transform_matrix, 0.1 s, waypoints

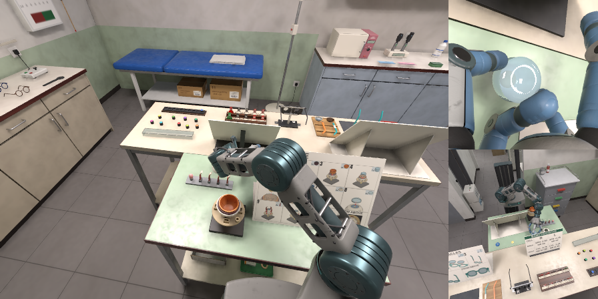R 643 164 54, 58 -32 -75, -48 -88 0, 53, tips 0 -38 157, 93 0 158, 0 34 158, 24 0 99. Base. Camera 21 177 734, 71 12 -69, 17 -99 0
matrix: 0.660 -0.480 0.578 0.643 -0.361 -0.877 -0.317 0.164 0.659 0.001 -0.752 0.054; gripper: 0.053; thumb: 0.000 -0.038 0.157; index: 0.093 0.000 0.158; middle: 0.000 0.034 0.158; ring: 0.024 0.000 0.099
base: 0.000 0.000 0.000

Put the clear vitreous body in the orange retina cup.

matrix: 0.666 -0.473 0.577 0.642 -0.359 -0.881 -0.308 0.166 0.654 -0.002 -0.757 0.060; gripper: 0.038; thumb: 0.000 -0.033 0.157; middle: 0.000 0.024 0.155
base: -0.001 0.000 0.000
